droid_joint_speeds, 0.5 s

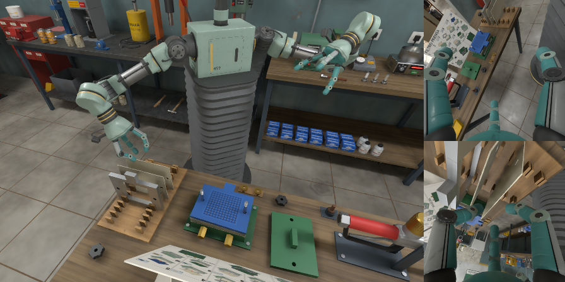R joints 6 66 16 105 130 -118 -90, 407 -458 191, 28 38 -88, -80 60 0, 44, tips 0 -30 146, 26 15 147, -26 15 147. L joints 62 57 -22 110 -98 108 -149, 434 218 404, 14 -78 -61, -98 -18 0, 142, tips 0 82 147, 71 -41 147, -71 -41 147. Torso joints 397. Base. Camera 1038 -381 747, -72 24 -66, 32 95 0

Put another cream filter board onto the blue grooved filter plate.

[0.00, -0.01, 0.00, -0.01, -0.01, 0.00, -0.01, 0.69, 0.000, 0.000, 0.000, 0.000, 0.000, 0.000, 0.000, 0.000, 0.000, 0.00, 0.00, 0.00, 0.00, 0.00, 0.00, 0.00, 0.00, 0.000, 0.000, 0.000, 0.000, 0.000, 0.000, 0.000, 0.000, 0.000, 0.000, 0.000, 0.000, 0.000]
